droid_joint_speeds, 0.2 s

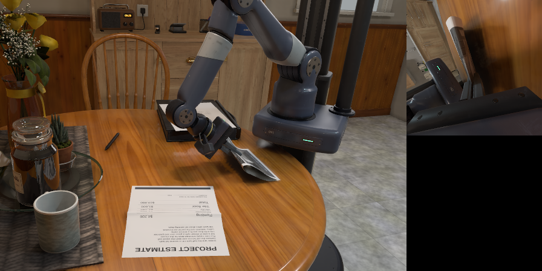R joints 28 61 88 13 82 98, 335 -90 41, -55 56 -62, 44 -44 -79, 2. Torso joints 487. Camera 1298 228 517, -84 -38 -39, -43 90 6

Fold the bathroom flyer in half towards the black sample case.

[0.01, 0.01, -0.04, -0.01, 0.04, 0.00, 0.73, 0.000]
